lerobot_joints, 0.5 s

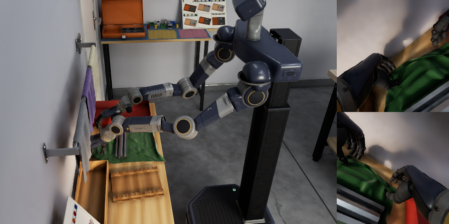R joints 15 40 -40 58 13 -39 24, 699 -126 29, 25 15 -96, 97 0 25, 35, tips 15 22 124, 21 72 126, 4 72 125, -13 73 121, -27 74 110. L joints -2 62 -47 24 44 -38 10, 733 39 19, 3 -16 -99, -98 18 -6, 30, tips 15 -25 125, 21 -69 125, 4 -69 125, -12 -70 121, -28 -72 109. Torso joints 593. Base. Camera 557 1322 1057, -11 -83 -54, -99 12 1
{"right_j1.pos": 15.3, "right_j2.pos": 40.0, "right_j3.pos": -39.6, "right_j4.pos": 58.3, "right_j5.pos": 13.3, "right_j6.pos": -39.4, "right_j7.pos": 24.4, "right_grip.pos": 37, "right_thumb_x.pos": 14.9, "right_thumb_y.pos": 21.6, "right_thumb_z.pos": 124.2, "right_index_x.pos": 21.4, "right_index_y.pos": 71.9, "right_index_z.pos": 125.5, "right_middle_x.pos": 4.0, "right_middle_y.pos": 72.2, "right_middle_z.pos": 125.1, "right_ring_x.pos": -12.7, "right_ring_y.pos": 72.7, "right_ring_z.pos": 121.2, "right_little_x.pos": -27.3, "right_little_y.pos": 74.3, "right_little_z.pos": 109.6, "left_j1.pos": -1.6, "left_j2.pos": 61.9, "left_j3.pos": -47.5, "left_j4.pos": 23.5, "left_j5.pos": 44.0, "left_j6.pos": -37.6, "left_j7.pos": 10.1, "left_grip.pos": 31, "left_thumb_x.pos": 14.8, "left_thumb_y.pos": -24.7, "left_thumb_z.pos": 124.7, "left_index_x.pos": 21.3, "left_index_y.pos": -69.2, "left_index_z.pos": 125.2, "left_middle_x.pos": 4.1, "left_middle_y.pos": -69.4, "left_middle_z.pos": 125.0, "left_ring_x.pos": -12.4, "left_ring_y.pos": -69.9, "left_ring_z.pos": 121.5, "left_little_x.pos": -27.6, "left_little_y.pos": -72.2, "left_little_z.pos": 109.1, "t1.pos": 592.9, "forward.pos": 0.0, "left.pos": 0.0, "turn_left.pos": 0.0}

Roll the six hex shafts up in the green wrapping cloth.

{"right_j1.pos": 15.0, "right_j2.pos": 39.7, "right_j3.pos": -39.5, "right_j4.pos": 57.0, "right_j5.pos": 12.9, "right_j6.pos": -37.6, "right_j7.pos": 24.5, "right_grip.pos": 37, "right_thumb_x.pos": 15.1, "right_thumb_y.pos": 21.7, "right_thumb_z.pos": 124.2, "right_index_x.pos": 21.3, "right_index_y.pos": 72.0, "right_index_z.pos": 125.5, "right_middle_x.pos": 4.0, "right_middle_y.pos": 72.3, "right_middle_z.pos": 125.1, "right_ring_x.pos": -12.6, "right_ring_y.pos": 72.8, "right_ring_z.pos": 121.1, "right_little_x.pos": -27.2, "right_little_y.pos": 74.5, "right_little_z.pos": 109.6, "left_j1.pos": -2.6, "left_j2.pos": 62.1, "left_j3.pos": -46.9, "left_j4.pos": 21.2, "left_j5.pos": 44.7, "left_j6.pos": -36.3, "left_j7.pos": 8.8, "left_grip.pos": 31, "left_thumb_x.pos": 14.7, "left_thumb_y.pos": -24.4, "left_thumb_z.pos": 124.7, "left_index_x.pos": 21.2, "left_index_y.pos": -69.0, "left_index_z.pos": 126.0, "left_middle_x.pos": 4.1, "left_middle_y.pos": -68.9, "left_middle_z.pos": 124.7, "left_ring_x.pos": -12.4, "left_ring_y.pos": -69.8, "left_ring_z.pos": 121.5, "left_little_x.pos": -27.6, "left_little_y.pos": -72.0, "left_little_z.pos": 109.1, "t1.pos": 592.8, "forward.pos": 0.0, "left.pos": 0.0, "turn_left.pos": 0.0}
